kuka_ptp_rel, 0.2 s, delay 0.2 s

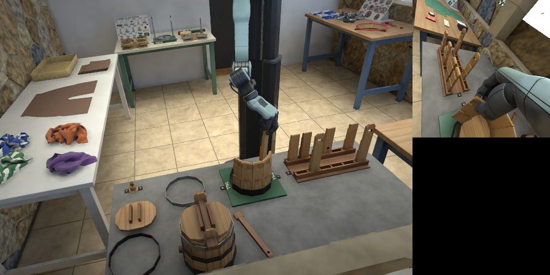R joints -28 5 107 32 -93 -54, 412 309 235, -2 -1 -100, 2 100 -1, 5, tips 20 45 148, 31 69 150, 8 69 150, -13 52 68. Torso joints 830. Base. Camera 1407 756 935, -65 -52 -56, -58 81 -8

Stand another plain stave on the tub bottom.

PTP_REL {A1 5.16, A2 5.22, A3 -8.36, A4 2.19, A5 -3.08, A6 -10.30}
GRIP(0.0)
